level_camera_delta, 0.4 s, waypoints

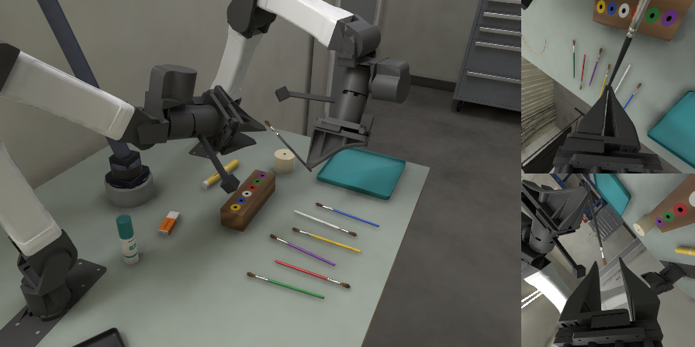R -5 401 745, 69 27 67, -50 85 16, 36. L 102 444 718, -25 85 -46, 33 52 79, 4. Camera 567, 1 55 84, 100 -1 0

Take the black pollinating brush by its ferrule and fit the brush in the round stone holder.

R502497501501500499500 L500500500500500500496
